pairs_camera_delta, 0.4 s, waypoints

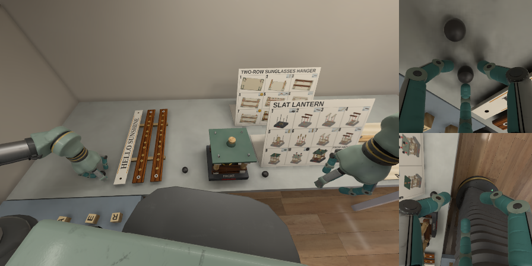R 389 142 435, 0 64 77, -26 74 -62, 53, tips 0 -35 147, 30 17 147, -30 17 147. L -432 177 642, 0 64 77, 20 -75 63, 44, tips 0 30 147, 26 -15 147, -26 -15 146. Base. Head 8 50. Camera 1426, 0 -63 -77

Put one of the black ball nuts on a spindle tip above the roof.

R: position x=+0 y=+0 z=+0 grip=+1 thumb thumb_x=+0 thumb_y=+0 thumb_z=+0 index index_x=+0 index_y=+0 index_z=+0 middle middle_x=+0 middle_y=+0 middle_z=+0 | L: position x=+2 y=+0 z=+0 grip=+1 thumb thumb_x=+0 thumb_y=+0 thumb_z=+0 index index_x=+1 index_y=+0 index_z=+0 middle middle_x=+0 middle_y=+0 middle_z=+0 | base forward=+0 left=+0 turn_left=+0.0
